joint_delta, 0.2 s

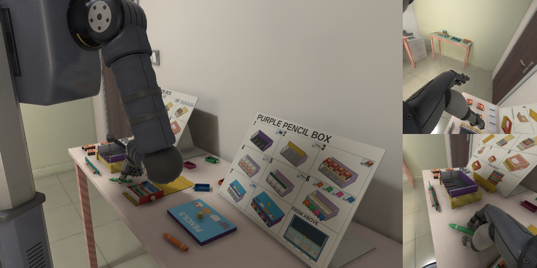R joints -8 24 -46 104 9 -35 46, 322 9 18, -12 48 -87, 97 24 0, 15, tips 15 26 124, 16 67 126, 6 44 74, -10 40 65, -22 39 59. L joints 114 39 -124 143 -121 115 31, 439 258 398, 74 7 -67, 9 -100 0, 96, tips 15 12 123, 21 -106 124, 4 -106 125, -13 -107 122, -28 -104 102. Torso joints 814. Base. Camera -479 -678 506, 87 39 -29, 41 -91 0

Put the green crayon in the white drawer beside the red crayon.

R500497500491499507499494t500504500i500494500m500500500l500500500 L500500500500499499499500 B500500500
